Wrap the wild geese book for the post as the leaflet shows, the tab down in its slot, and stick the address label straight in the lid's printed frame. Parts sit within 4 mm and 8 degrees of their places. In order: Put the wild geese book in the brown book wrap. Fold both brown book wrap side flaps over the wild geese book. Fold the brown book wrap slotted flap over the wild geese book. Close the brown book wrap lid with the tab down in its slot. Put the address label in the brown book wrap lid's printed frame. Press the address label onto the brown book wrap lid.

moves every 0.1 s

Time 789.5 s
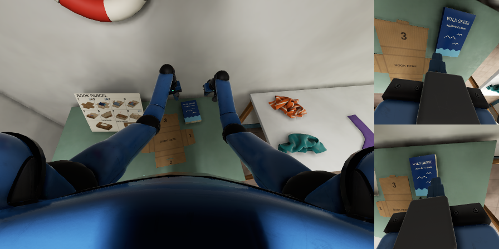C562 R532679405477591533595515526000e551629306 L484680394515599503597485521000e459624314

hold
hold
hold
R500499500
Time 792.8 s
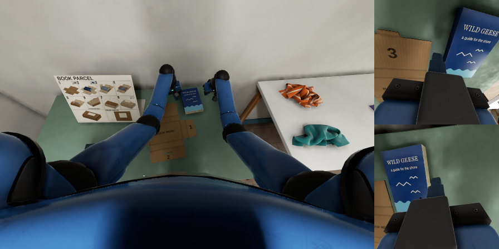C562 R532679406477591533595515526000e551628307 L483679394515599503597485520000e460624314

R494537498500501500500 L506537502500501500500
R489532497 L512531502
R485517497 L516516503
R486506496 L513506502
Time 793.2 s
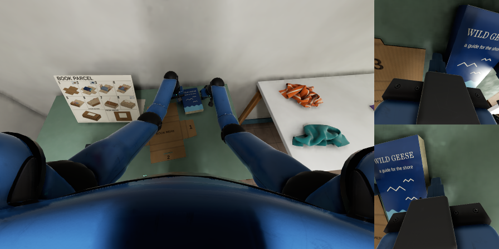C562 R528691404477592533596515525000e549629306 L488692395515599503597485519000e462621316

R490501497 L509501501
R492499498 L508499501
R492499498 L508499502
R492498498 L508498502
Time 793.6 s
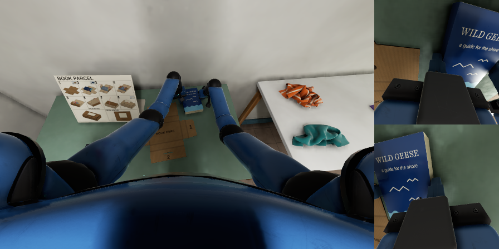C562 R526692404479592534596513525000e548629305 L491692396514599503597486520000e464619318

R492495498 L507495502
R493482498 L507481502
R493471498 L507469501
R493477498 L507476500
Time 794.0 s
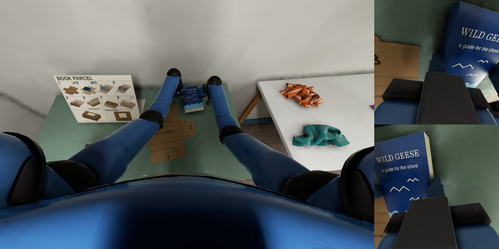C562 R526685404479592534596513524000e548630304 L491686396513599502597487520000e464620316

L507490500
hold
hold
hold
